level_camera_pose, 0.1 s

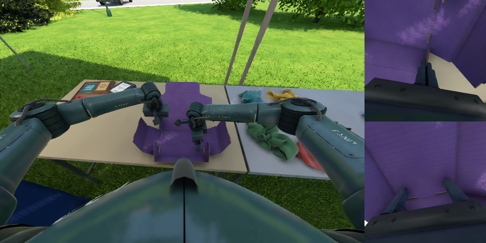R 79 536 342, 13 99 0, -1 0 100, 88. L -116 474 423, 1 98 20, -100 0 4, 3. Base. Head 1 49. Camera 551, 0 75 66, 100 0 0
R520634335513599500499500600088 L471619356501598520400500504003 B500500500 E500500

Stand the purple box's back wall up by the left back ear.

R521639335514599500501500600088 L471621349501599516400500506003
